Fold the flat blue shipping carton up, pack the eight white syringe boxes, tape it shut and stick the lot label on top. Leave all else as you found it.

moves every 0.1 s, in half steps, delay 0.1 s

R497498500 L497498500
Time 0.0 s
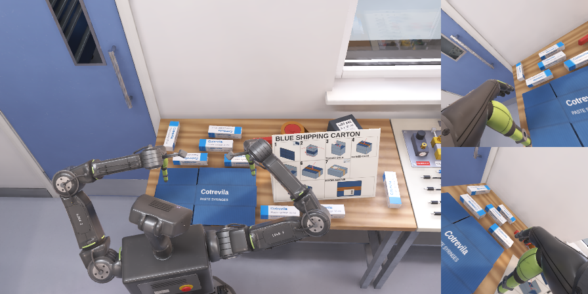C552 R506820483499600501485499599096t515488623i521606624m504606625r487607622l472604602e556805409 L423815477500600499514499401096t515512623i521394624m504394625r487393622l472396602e352778441

R497496500 L497496500
R497488500e500492500 L497490500e503490500
R497478500e501482502 L498480501e501480502
R497468500e501472502 L498470501e501468502
R498462501e501466502 L497462500e501462502
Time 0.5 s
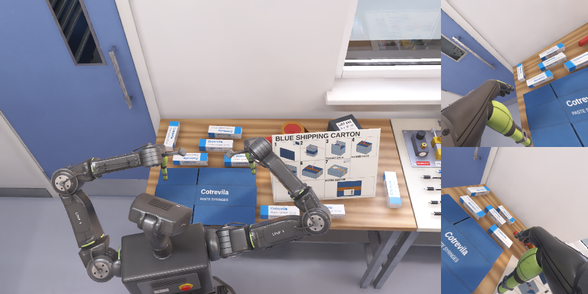C552 R506817483499600501485499599096t515488623i521606624m504606625r487607622l472604602e556803409 L423811477500600499514499401096t515512623i521394624m504394625r487393622l472396602e352776441

R498454501e500458500 L497454500e502458499
R497446500e496452498 L497446500e503456498
R497452500e499456498 L497452500e504458499
R499454498e500458500 L499454498e503458500
R500456500e500460500 L499458498e503458500
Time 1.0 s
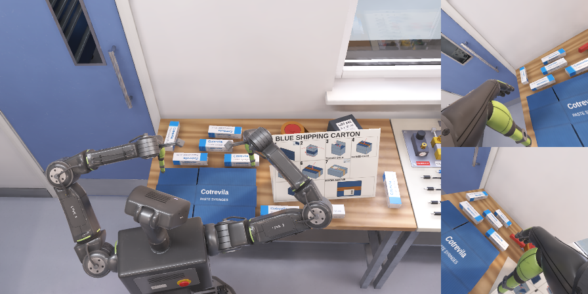C552 R506804483499600501485499599096t515488623i521606624m504606625r487607622l472604602e555791408 L423799477500600499514499401096t515512623i521394624m504394625r487393622l472396602e352765440

R498460501e501462502 L497462500e501460502
R497460500e501462502 L497460500e500460500
R497456500e500460500 L497456500e502458499
R497456500e500462500 L497458500e503460500
R497460500e501464502 L499462498e501460502
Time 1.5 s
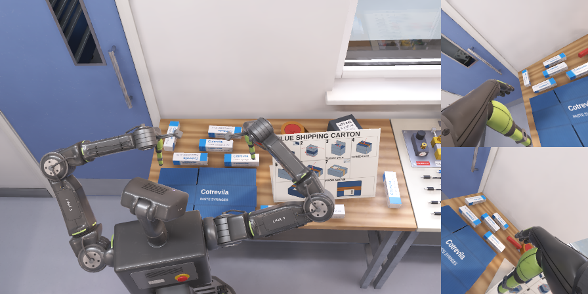C552 R506793483499600501485499599096t515488623i521606624m504606625r487607622l472604602e555779408 L423788477500600499514499401096t515512623i521394624m504394625r487393622l472396602e352753440

R497458500e501462502 L499460498e503458500
R499458498e503462500 L497460500e501458502
R499454498e500458500 L497454500e503456500
R497454500e500458500 L497452500e503456500
R496456498e500460500 L499454498e503458500
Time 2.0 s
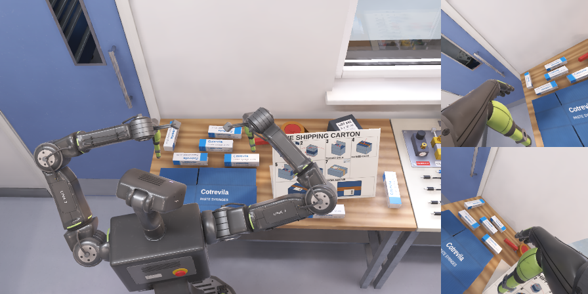C552 R506781483499600501485499599096t515488623i521606624m504606625r487607622l472604602e555768408 L423776478500600499514499401096t515512623i521394624m504394625r487393622l472396602e352742440

R498458497e500462500 L498458497e503460500
R499460498e500464500 L498462497e500460500
R499460498e501464502 L497462500e501460502
R497456500e501462502 L497458500e501458502
R497456500e501460502 L498458497e501458502
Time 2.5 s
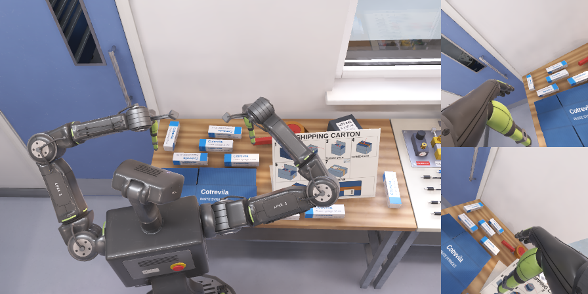C552 R506770483499600501485499599096t515488623i521606624m504606625r487607622l472604602e555757408 L423765478500600499514499401096t515512623i521394624m504394625r487393622l472396602e352731440

R496456498e501460502 L498456497e501456502
R498462497e504464502 L498462497e501458502
R498470497e504472502 L499470498e500462503
R498478497e504482502 L499478498e501474502
R498488497
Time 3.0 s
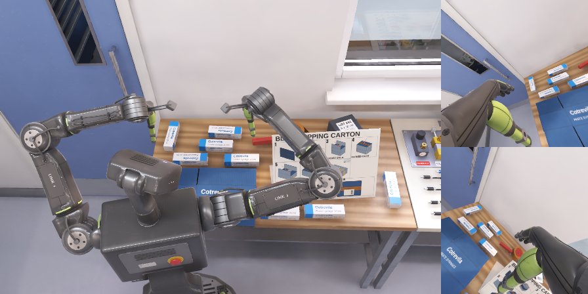C552 R506761483499600501485499599096t515488623i521606624m504606625r487607622l472604602e556746409 L423756478500600499514499401096t515512623i521394624m504394625r487393622l472396602e352719441

L498496497
R498494497
hold
hold
hold
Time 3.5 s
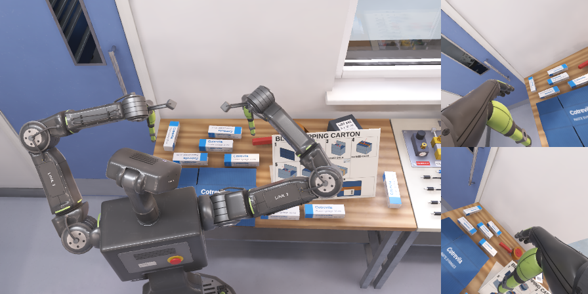C552 R506760483499600501485499599096t515488623i521606624m504606625r487607622l472604602e556745409 L423755477500600499514499401096t515512623i521394624m504394625r487393622l472396602e352718441

B496502494
B486508479
B475515461
B467520449
B463523444
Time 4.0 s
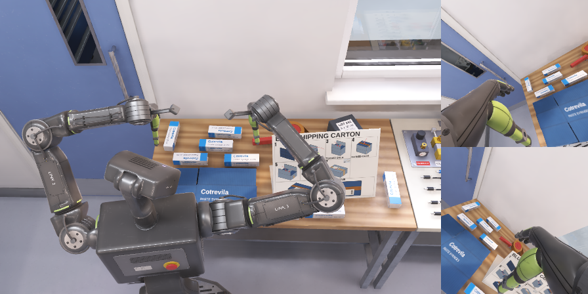C552 R510761470499600500493500600096t515488623i521606624m504606625r487607622l472604602e554745395 L427755471500600498506498400096t515512623i521394624m504394625r487393622l472396602e352718439

B464522447
B473516460
B486508478
hold
hold
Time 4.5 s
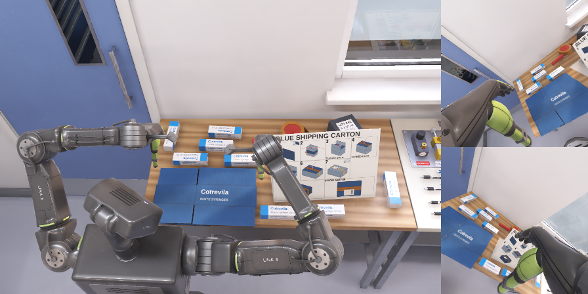C552 R513759439500600502508498600096t515488623i521606624m504606625r487607622l472604602e546745358 L431754452500600500492500400096t515512623i521394624m504394625r487393622l472396602e355718435

hold
hold
hold
hold
hold
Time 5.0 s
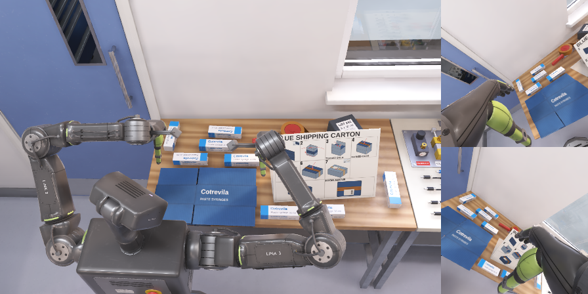C552 R514760442500600501508499600096t515488623i521606624m504606625r487607622l472604602e546745358 L432755455500600499492499400096t515512623i521394624m504394625r487393622l472396602e355718435

L499500506
hold
hold
Rt507504501i500503499m500501500
Rt537527501i501509496m500509499r500504499
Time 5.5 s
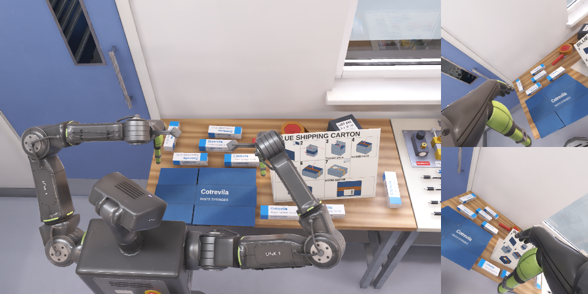C552 R514760443499600501508500600096t515488623i521606624m504606625r487607622l472604602e546745358 L432755455499600499492499400096t515512623i521394624m504394625r487393622l472396602e355718435

Rt558557487i503525486m500522495r499513495l497504497
Rt550581467i505530479m500538483r497528485l494509493
Rt509587453i504527478m500535479r496531480l490516486
Rt485560465i503516485r496521484l491516485
Ri501505495l494508492
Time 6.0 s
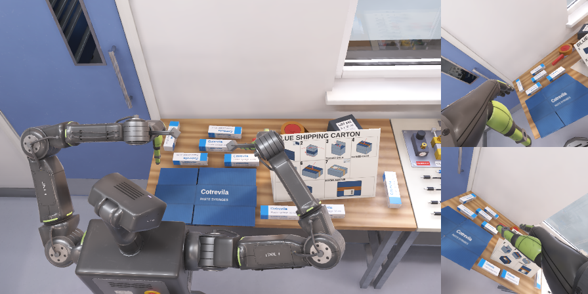C552 R514760442500600501508499600044t576584585i526637604m504648607r484639604l465615595e546745358 L432755455500600499492499400096t515512623i521394624m504394625r487393622l472396602e355718435

Rt488509496i501503497m501500500
Rt494498505i501491508m501474517r501488510l499498501
Rt491490512i503485512m501417517r504440521l503474514
Rt484483515i503478516m501394475r507402493l512434505
Rt479482511i502483511m501424445r506415450l516423471
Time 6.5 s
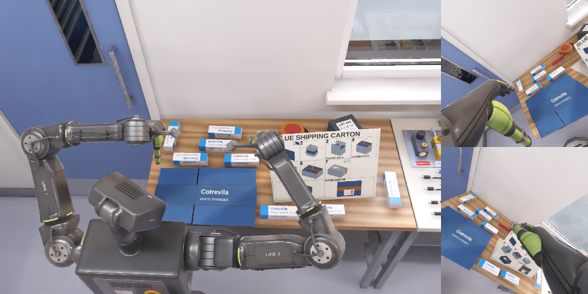C552 R514760442500600501508499600002t553594586i528629610m505592626r485602621l464602602e546745358 L432755455500600499492499400096t515512623i521394624m504394625r487393622l472396602e355718435

Rt483488506m501472447r505458440l511450452
Rt490497499i499490505
Rt496497502i499493503m500500492l503501483
Rt500497502r500501497l501502494
Rt500497501l500500498 Lt507496501i500497499m500499500
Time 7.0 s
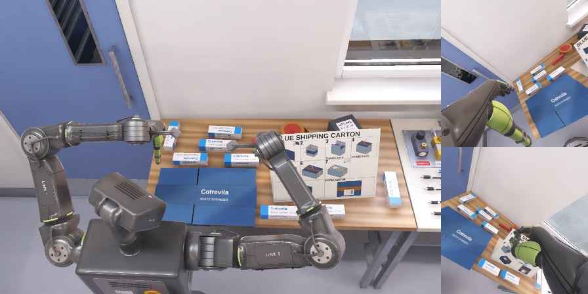C552 R514760442500600501508499600000t532580594i529610621m506540565r490537560l478537556e546745358 L432755455500600499492499400096t515512623i521394624m504394625r487393622l472396602e355718435

Rl500500499 Lt537473501i501491496m500491499r500496499
Rl500500499 Lt558443487i503475486m500478495r498487495l497496497
Lt549419467i505470479m500461483r496472485l494491493
Lt509413453i505473478m500465479r496470480l490484486
Lt485440464l491484485
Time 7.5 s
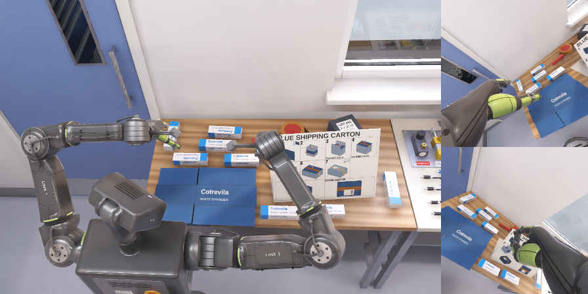C552 R514760442500600501508499600000t533578594i529610621m506540564r490538559l478537554e546745358 L432755455500600499492499400064t579444603i525368609m504361615r485372612l468391600e355718435

Li501495495m501492492l494492492
Lt489491496i500497497m501499500
Lt494502506i501506505m500524517r500511509l499502501
Lt491511513i502516512m500582518r503557521l503526514
Lt483517516i502524516m501607477r506597494l512566505
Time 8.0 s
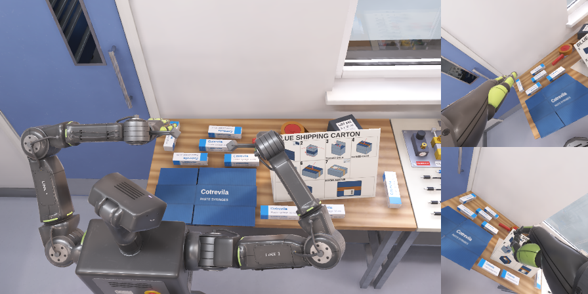C552 R514760442500600501508499600000t533578594i529610621m506540564r490538559l478537554e546745358 L432755455500600499492499400022t557401580i527364606m504364617r483366607l461384593e355718435

Lt477517511i502518511m501579442r506586451l516577471
Lt483510505i501510505m501530446r504544440l511550452
Lt491503499i500507503
Lt497503501m500499493l503499483
Lt500504501r500499497
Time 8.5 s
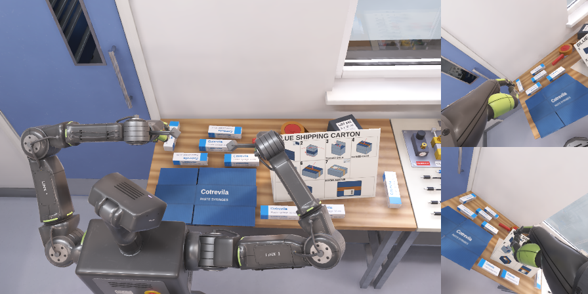C552 R514760442500600501508499600000t533578594i529610621m506540564r490538559l478537554e546745358 L432755455500600499492499400000t533418593i529388620m505460566r490463561l478464559e355718435

R496498498 Li500501501l500499497
R490502500499500506500
R480508500498500514500
R471514502497500525500e507516502
R461518505495500536500e507518502
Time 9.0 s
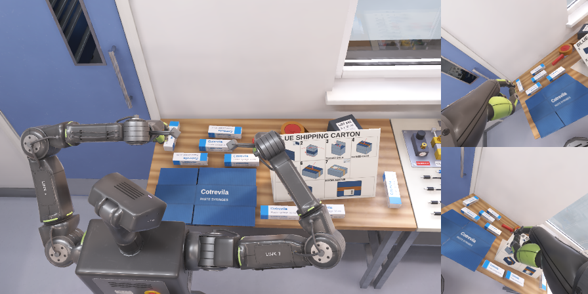C552 R511762443492600500507501600000t533578594i529610621m506540564r490538559l478537554e547746359 L432755455500600499492499400000t533422595i529390621m505460564r490462559l478462555e355718435

R451518505494500545500e509524506
R439516506490502556500e512528509
R432512506487504565500e511532512
R428504507483506573500e514542512
R426492509477508583500e514544515
